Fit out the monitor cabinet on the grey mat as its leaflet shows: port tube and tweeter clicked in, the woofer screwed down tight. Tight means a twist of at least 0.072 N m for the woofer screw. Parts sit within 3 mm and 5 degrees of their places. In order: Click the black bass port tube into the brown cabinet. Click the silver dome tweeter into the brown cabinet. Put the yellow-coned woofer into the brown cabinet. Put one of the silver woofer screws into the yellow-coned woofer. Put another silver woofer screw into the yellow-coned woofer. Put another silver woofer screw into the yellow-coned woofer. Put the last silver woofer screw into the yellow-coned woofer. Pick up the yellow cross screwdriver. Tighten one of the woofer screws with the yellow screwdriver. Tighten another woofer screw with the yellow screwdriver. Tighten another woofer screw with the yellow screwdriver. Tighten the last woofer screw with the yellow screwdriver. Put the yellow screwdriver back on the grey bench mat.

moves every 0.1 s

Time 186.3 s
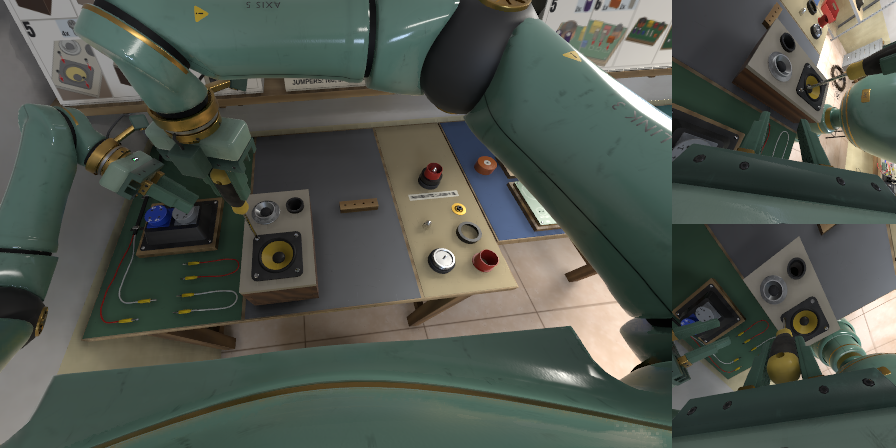C559 R458580313500600500600500490031e531526311 L428602324573566481526447419040e390582264 E495559

R498499499500439500500
R498499498500439500500
R498499497500439500500
R498499498500439501500
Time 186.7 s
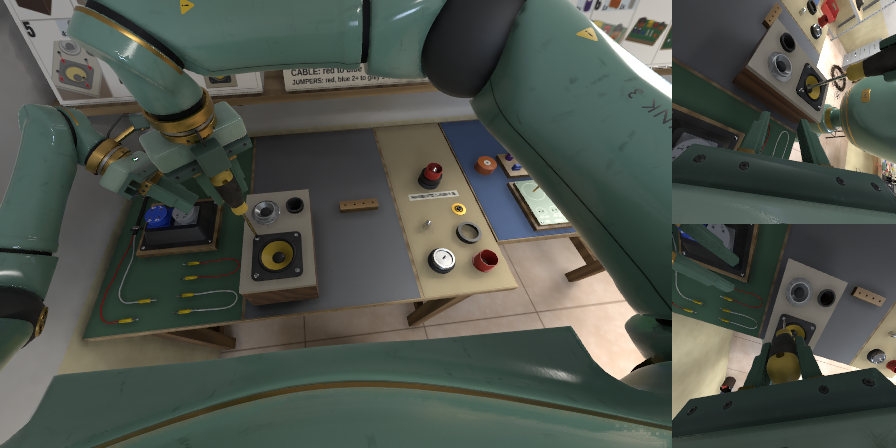C559 R457580312501600500570500571031e529521309 L428602324573566481526447419040e390582264 E495559

R499499498500439501500e499495499
R500499497500439500500
R501500496500439500500
R501500497500439500500
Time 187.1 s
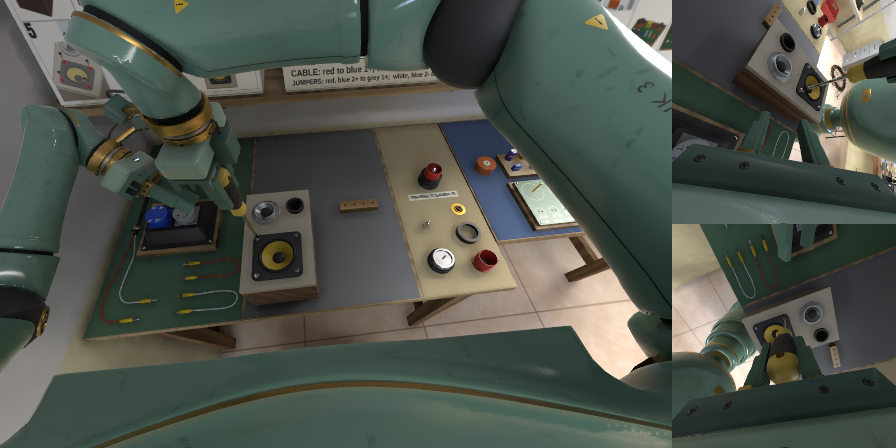C559 R457580312500600500488500599031e529519309 L428603324573566481526447419040e391582264 E495559

R501499498500439500500
R502499497500439500500
R503499497500439500500e501496500
R503499498500439500500
